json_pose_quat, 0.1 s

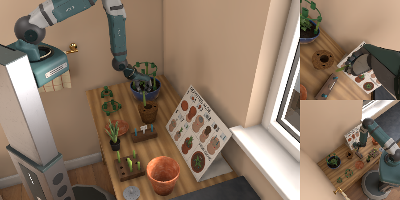R 448 -245 270, -1 -2 -100, 84 -54 0, 5, tips 15 35 124, 22 55 125, 4 56 125. Base. Camera -568 -1023 1164, 65 47 -60, 57 -82 -3
{"arm": {"position": [0.448, -0.245, 0.270], "rotation": [0.006, 0.878, 0.479, -0.006], "gripper": 0.005, "thumb": [0.015, 0.035, 0.124], "index": [0.022, 0.055, 0.125], "middle": [0.004, 0.056, 0.125]}, "base": [0.000, 0.000, 0.000]}

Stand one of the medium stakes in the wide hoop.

{"arm": {"position": [0.498, -0.219, 0.284], "rotation": [0.007, 0.853, 0.522, -0.006], "gripper": 0.001, "thumb": [0.015, 0.038, 0.125], "index": [0.021, 0.053, 0.125], "middle": [0.004, 0.054, 0.125]}}
